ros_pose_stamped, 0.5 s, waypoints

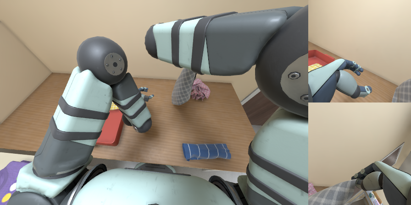R 557 -149 427, 39 -41 -82, 60 -56 57, 0, tips 14 35 105, 22 40 105, 6 39 104, -8 36 47. L 489 67 203, 64 -64 -42, -71 -71 0, 40, tips 12 -13 105, 20 -66 105, 5 -66 105, -9 -34 56. Base. Head 5 55. Camera 126 7 638, 57 5 -82, 9 -100 0
right_pose: {position: {x: 0.5573, y: -0.1486, z: 0.4271}, orientation: {x: 0.878, y: 0.375, z: 0.104, w: 0.279}}
right_gripper: {position: 0.0000}
right_thumb: {thumb_x: 0.0137, thumb_y: 0.0350, thumb_z: 0.1051}
right_index: {index_x: 0.0224, index_y: 0.0402, index_z: 0.1050}
right_middle: {middle_x: 0.0062, middle_y: 0.0394, middle_z: 0.1044}
right_ring: {ring_x: -0.0083, ring_y: 0.0359, ring_z: 0.0468}
left_pose: {position: {x: 0.4886, y: 0.0670, z: 0.2029}, orientation: {x: 0.779, y: -0.322, z: 0.498, w: 0.207}}
left_gripper: {position: 0.0402}
left_thumb: {thumb_x: 0.0124, thumb_y: -0.0129, thumb_z: 0.1046}
left_index: {index_x: 0.0200, index_y: -0.0657, index_z: 0.1054}
left_middle: {middle_x: 0.0054, middle_y: -0.0657, middle_z: 0.1055}
left_ring: {ring_x: -0.0087, ring_y: -0.0336, ring_z: 0.0556}
base: {forward: 0.0000, left: 0.0000, turn_left: 0.000}
head: {pan: 0.088, tilt: 0.961}

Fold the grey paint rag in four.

right_pose: {position: {x: 0.5551, y: -0.1607, z: 0.4278}, orientation: {x: 0.927, y: 0.296, z: 0.092, w: 0.213}}
right_thumb: {thumb_x: 0.0148, thumb_y: 0.0578, thumb_z: 0.0947}
right_index: {index_x: 0.0157, index_y: 0.0298, index_z: 0.1002}
right_middle: {middle_x: 0.0039, middle_y: 0.0321, middle_z: 0.1003}
right_ring: {ring_x: -0.0083, ring_y: 0.0355, ring_z: 0.0474}
left_pose: {position: {x: 0.4887, y: 0.0668, z: 0.2027}, orientation: {x: 0.779, y: -0.322, z: 0.497, w: 0.206}}
left_gripper: {position: 0.0404}
left_thumb: {thumb_x: 0.0127, thumb_y: -0.0128, thumb_z: 0.1040}
left_index: {index_x: 0.0194, index_y: -0.0663, index_z: 0.1049}
left_middle: {middle_x: 0.0051, middle_y: -0.0663, middle_z: 0.1054}
left_ring: {ring_x: -0.0087, ring_y: -0.0333, ring_z: 0.0550}
